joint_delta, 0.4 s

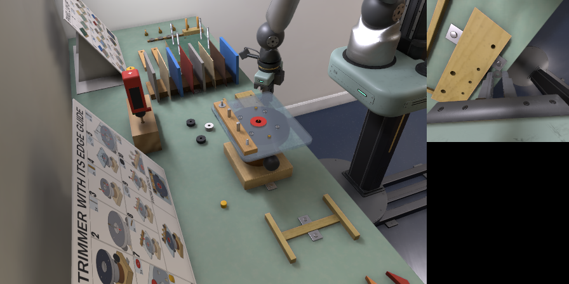R joints -13 30 -15 133 17 21 34, 395 -12 13, -4 -3 -100, -77 -64 5, 16. Torso joints 526. Base. Camera 837 805 641, -22 -72 -66, -94 33 -5

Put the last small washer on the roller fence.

R493491494500494509503497 B500500500
